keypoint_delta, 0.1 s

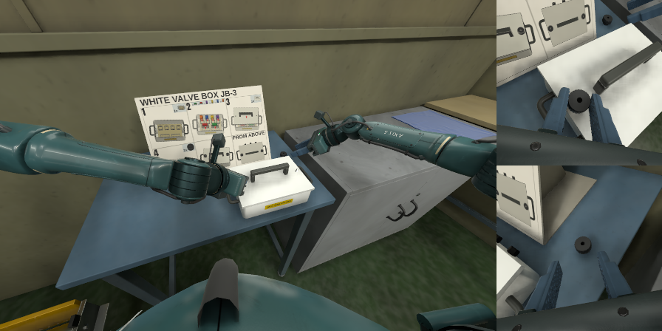R 191 387 532, -65 67 36, 48 -1 88, 46. L -28 345 337, 34 67 66, 89 0 -46, 27. Base. Head -7 41. Camera 444, 0 66 75, 100 0 0

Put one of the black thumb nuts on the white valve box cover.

R500500500 L499507500491500505509500495 B500500500 E499500
